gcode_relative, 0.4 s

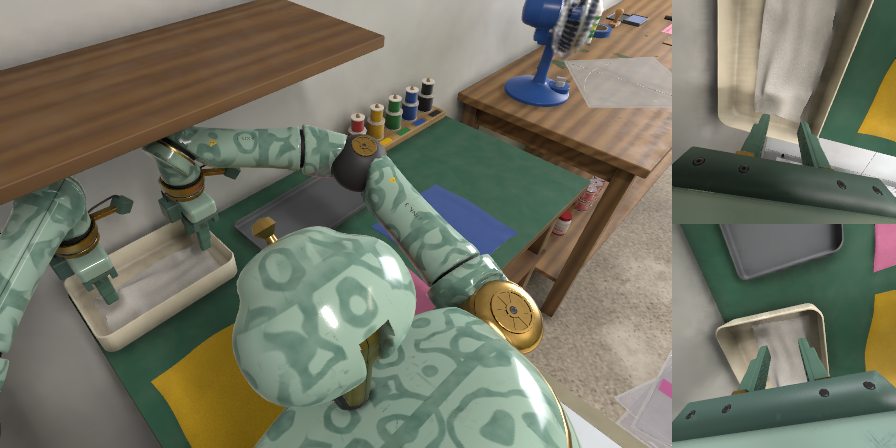R 664 -59 893, 9 0 -100, -100 -1 -9, 40. L 664 120 894, 11 -1 -99, -99 0 -11, 40. Base. Camera 59 143 1480, 53 -49 -69, -68 -73 0

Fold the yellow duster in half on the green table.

T1 G91 G1 X-62.3 Y-7.4 Z0.2 A0.0 B1.5 C0.0 S39.9
T2 G91 G1 X-62.2 Y-3.8 Z-1.4 A0.1 B1.5 C0.0 S39.7
